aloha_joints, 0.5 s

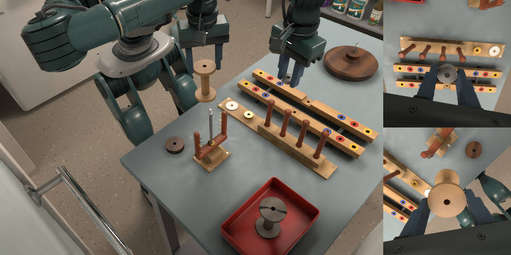R joints 109 29 -91 113 -72 91 -61, 368 -66 253, 0 1 -100, -58 -81 -1, 57. L joints 118 6 -121 64 -52 81 128, 542 38 249, 0 0 -100, -99 16 0, 29. Torso joints 400. Base. Camera 820 -498 736, -51 42 -75, 69 73 -6
[2.063, 0.109, -2.107, 1.121, -0.915, 1.412, 2.235, 0.26, 1.900, 0.511, -1.580, 1.968, -1.250, 1.593, -1.061, 0.51, 0.400, 0.000, 0.000, 0.000]

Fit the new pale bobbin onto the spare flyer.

[2.065, 0.108, -2.105, 1.119, -0.914, 1.415, 2.234, 0.14, 1.970, 0.566, -1.540, 1.694, -1.198, 1.760, -1.351, 0.36, 0.399, 0.000, 0.000, 0.000]
